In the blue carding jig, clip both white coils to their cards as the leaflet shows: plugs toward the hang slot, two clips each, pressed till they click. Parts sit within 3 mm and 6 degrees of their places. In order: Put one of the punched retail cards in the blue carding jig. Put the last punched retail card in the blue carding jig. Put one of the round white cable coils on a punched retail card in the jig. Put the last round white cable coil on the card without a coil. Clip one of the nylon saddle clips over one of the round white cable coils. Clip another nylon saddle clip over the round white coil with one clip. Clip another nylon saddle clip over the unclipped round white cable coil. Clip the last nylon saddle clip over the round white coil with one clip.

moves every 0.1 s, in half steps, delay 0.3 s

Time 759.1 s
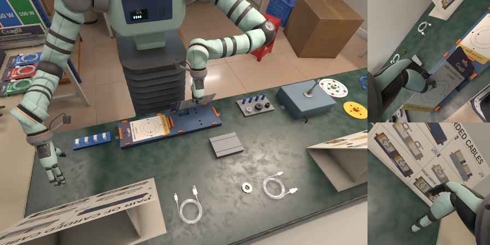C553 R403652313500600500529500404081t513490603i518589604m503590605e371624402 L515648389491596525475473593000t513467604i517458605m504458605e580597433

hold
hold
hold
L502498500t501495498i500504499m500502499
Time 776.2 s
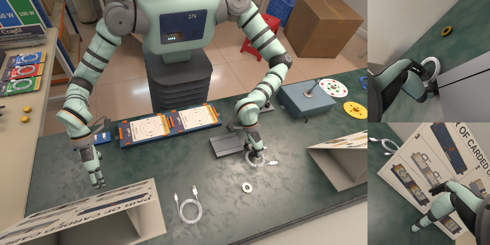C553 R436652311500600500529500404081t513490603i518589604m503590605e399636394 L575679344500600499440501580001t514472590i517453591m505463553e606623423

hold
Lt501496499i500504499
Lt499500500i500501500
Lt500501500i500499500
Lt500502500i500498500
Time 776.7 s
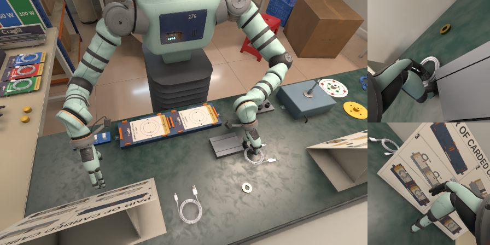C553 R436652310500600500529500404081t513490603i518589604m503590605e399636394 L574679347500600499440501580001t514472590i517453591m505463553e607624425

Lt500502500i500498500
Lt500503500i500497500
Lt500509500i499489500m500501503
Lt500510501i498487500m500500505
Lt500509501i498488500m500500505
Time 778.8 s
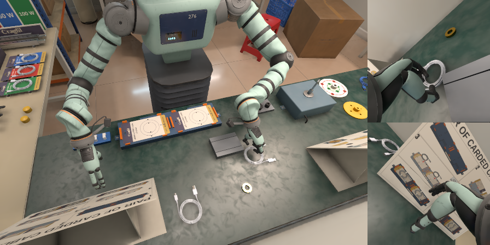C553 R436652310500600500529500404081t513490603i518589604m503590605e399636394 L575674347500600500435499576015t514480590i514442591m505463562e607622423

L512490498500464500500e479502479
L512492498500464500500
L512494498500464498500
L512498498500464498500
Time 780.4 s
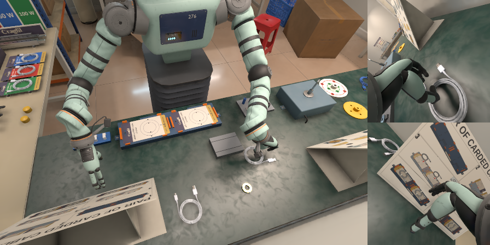C553 R436652310500600500529500404081t513490603i518589604m503590605e399636394 L587673342500600500402500479017t514481590i514441591m505463562e582630410

hold
hold
L498502500500510500500t500498500i500502500
L496508499500518500500t500495500i500504500
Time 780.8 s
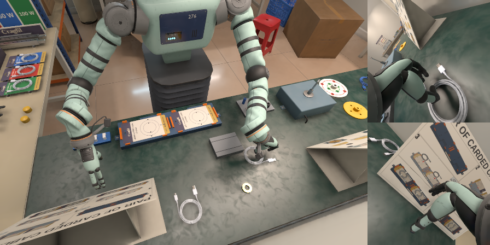C553 R436652310500600500529500404081t513490603i518589604m503590605e399636394 L587674342500600500403500478017t514481590i514441591m505463562e581631410

L496512499498520500500i500504500
L498518498498518500500i500505500
L498518500500512500500t500498500i500505500
L500514502t500498500i500505500
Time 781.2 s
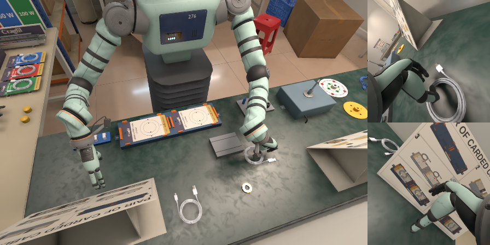C553 R436652310500600500529500404081t513490603i518589604m503590605e399636394 L586675342500600500401500485014t514479590i514442591m505463562e582631411

L500508502t500498500i500505500
Lt500497500i500505500
Lt500497500i500504501
Lt500497500i500499500
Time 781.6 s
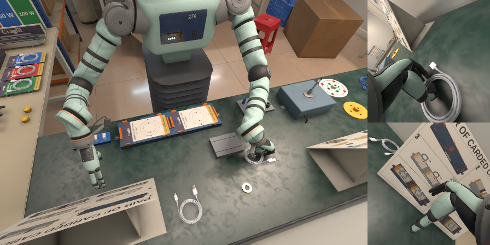C553 R436652310500600500529500404081t513490603i518589604m503590605e399636394 L586679341501600500400501494008t514476590i515447591m505463562e584631412

Lt500500499i500501499
Lt501497498i501504498m500500498
Lt501495497i501506497m500500497
Lt501495498
Lt501494498i501506498m500500497
hold
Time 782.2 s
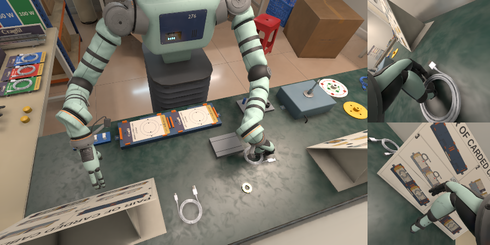C553 R436652310500600500529500404081t513490603i518589604m503590605e399636394 L586680341500600500400500494003t514473590i515451591m505463562e584631412

L501496504m500500497
L501486504i501506498
L500474502500502502500
L499464504500514502500t501493497i501507497m500500498
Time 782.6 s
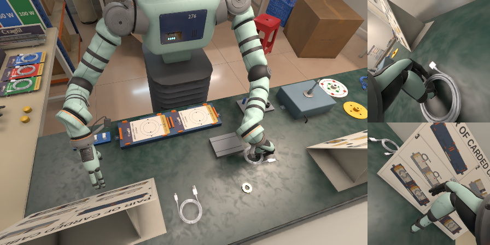C553 R436652310500600500529500404081t513490603i518589604m503590605e399636394 L586680341500600500400500494002t515472590i516453591m505463558e584631412

L497460507500526500500
L497458507500532500500
L497460507500534502500i501506497m500499498e536486511
L493466507503536504500
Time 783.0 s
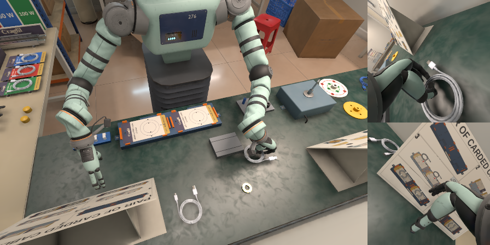C553 R436652310500600500529500404081t513490603i518589604m503590605e399636394 L586674341500600500400500501002t515473590i516453591m505463555e585631413

L491470507502536502500
L487476510500534502500
L482480513500534502500
L476482516502536502500
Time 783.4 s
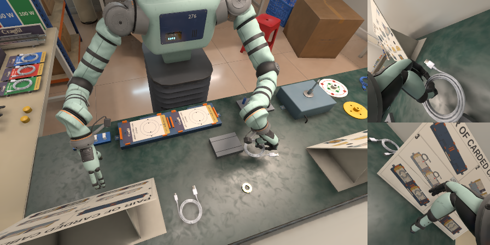C553 R436652310500600500529500404081t513490603i518589604m503590605e399635394 L584666342499600501404499528002t515473590i516454591m505462553e593629416

L474484518502536502500
L471488521501534504500
L467492523501534504500
L465496524502534502500
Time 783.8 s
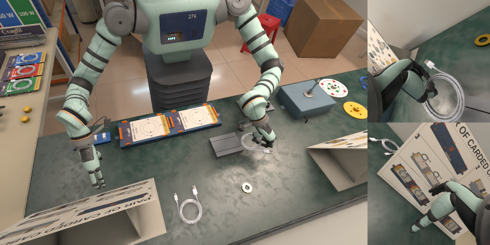C553 R436652310500600500529500404081t513490603i518589604m503590605e399636394 L579662345499600502415498553002t515473590i516454591m505462553e599628420

L465496522502534502500e516494510
L467496521500536502500
L467496521500536502500
L467496521502534502500
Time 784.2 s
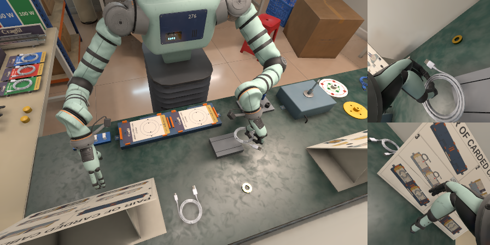C553 R436652310500600500529500404081t513490603i518589604m503590605e399636394 L572662350498600504433496574002t515473590i516454591m505462553e602628424

L467496523503534504500
L467496523501536504500
L469496521500536502500
L467496521502534502500
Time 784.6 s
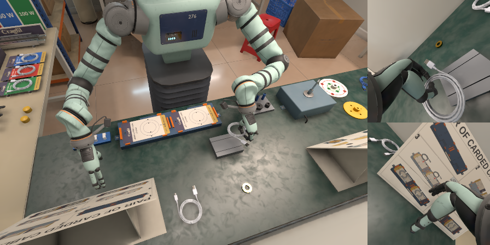C553 R436652310500600500529500404081t513490603i518589604m503590605e399636394 L564661354499600505455495589002t515473590i516454591m505462553e606627427

L467496521502534502500
L467496521500536502500
L467496523502536502500
L467496523502534500500
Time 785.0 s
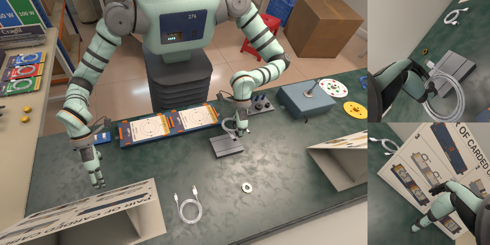C553 R436652310500600500529500404081t513490603i518589604m503590605e399636394 L556661359499600506481494598002t515473590i516454591m505462553e608627429

L467496521502534500500
L465496522502536500500
L465496522502536500500
L467496521502534500500
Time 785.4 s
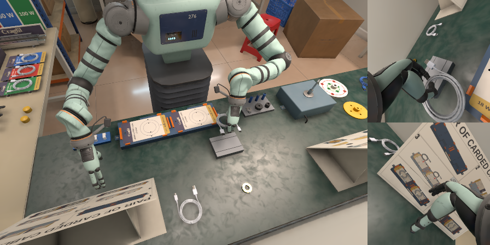C553 R436652310500600500529500404081t513490603i518589604m503590605e399636394 L549661363501600507509493599002t515473590i516454591m505462553e609626430

L467496521500534502500
L467496523502536502500
L467496523502536500500t499493497
L467496521502536500500
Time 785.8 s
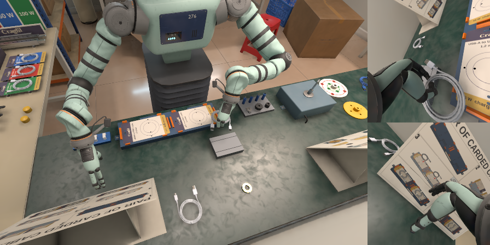C553 R436652310500600500529500404081t513490603i518589604m503590605e399636394 L541661368504600508535491593002t515473590i516454591m505462553e608626429

L467496521502534500500
L467498523502534500500
L467498521502536500500
L467498521502536500500
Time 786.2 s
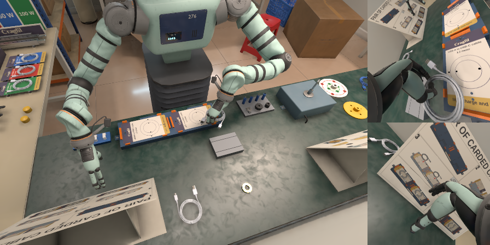C553 R436652310500600500529500404081t513490603i518589604m503590605e399636394 L534660372506600508560490580002t514473590i516454591m505462553e607625427

L467502521502534500500
L467504521502534500500
L469506521502536500500
L471508521500536500500
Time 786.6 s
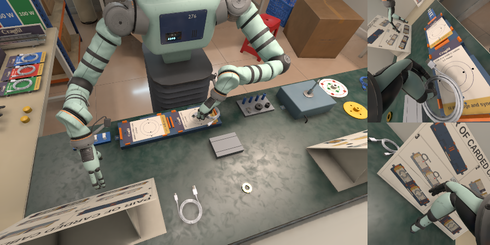C553 R436652310500600500529500404081t513490603i518589604m503590605e399636394 L526661377509599507579489560002t514473590i516454591m505462553e605625423

L471510521500534500500
L471514521502534500500
L471514521502534500500
L476512518502528500500
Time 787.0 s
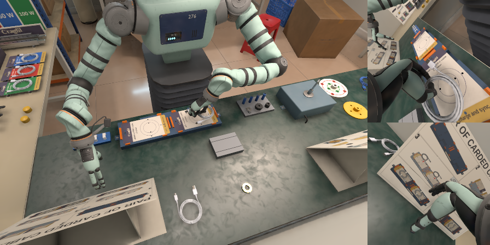C553 R436652310500600500529500404081t513490603i518589604m503590605e399636394 L519663381511599504592488536002t514473590i516454591m505462553e601625419

L486508512502520500500
L493504507500512500500
hold
hold
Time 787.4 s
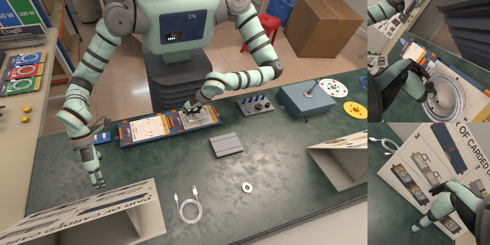C553 R436652310500600500529500404081t513490603i518589604m503590605e399636394 L513667384513599503598487514002t514473590i516454591m505462553e596627416

hold
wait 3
L500504500500496500500
L498512500500492502500
L498516500
